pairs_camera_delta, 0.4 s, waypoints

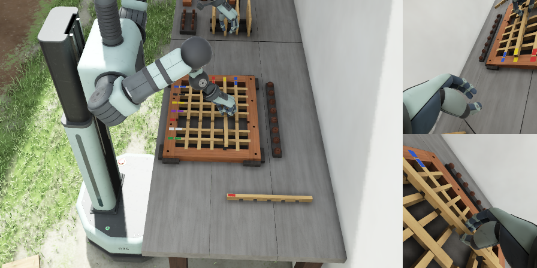R 91 -79 1534, 2 66 75, 100 -1 -2, 7, tips 12 30 104, 20 50 105, 5 49 105, -9 36 47. L 110 -438 1710, 0 64 77, -89 -35 29, 18, tips 12 -24 104, 20 -54 105, 5 -54 105, -8 -34 55. Base. Camera 1160, 1 -65 -76

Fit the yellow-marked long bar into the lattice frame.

R: position x=+0 y=+9 z=+9 rotation rx=+4.5 ry=+0.0 rz=+0.1 grip=-7 thumb thumb_x=+1 thumb_y=+15 thumb_z=-6 index index_x=-2 index_y=-9 index_z=-3 middle middle_x=+0 middle_y=-6 middle_z=-3 ring ring_x=+0 ring_y=-1 ring_z=+0 | L: position x=+0 y=+0 z=+0 thumb thumb_x=+0 thumb_y=+0 thumb_z=+0 index index_x=+0 index_y=+1 index_z=+0 middle middle_x=+0 middle_y=+0 middle_z=+0 ring ring_x=+0 ring_y=+0 ring_z=+0 | base forward=+0 left=+0 turn_left=+0.0
